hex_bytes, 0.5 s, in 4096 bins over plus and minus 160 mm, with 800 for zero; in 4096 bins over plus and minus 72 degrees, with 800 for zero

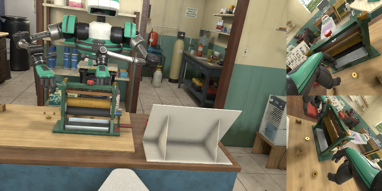R -457 443 1256, -1 100 -1, 79 0 -62, 41, tips 15 19 124, 24 75 125, 6 75 125, -10 40 66, -21 39 60. L -201 429 1322, -1 100 -1, -29 1 96, 42, tips 15 -18 124, 24 -75 125, 6 -75 125, -10 -40 66, -22 -39 60. Base. Camera 630, 4 31 95, 99 -12 0

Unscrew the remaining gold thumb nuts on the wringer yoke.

7A29423777FF80584F8DE8008008007FF80C80080080080080080080080080080068C7353AD8017FF8AA8B480380E8008027F28098007F47FD800800800800800800800800800
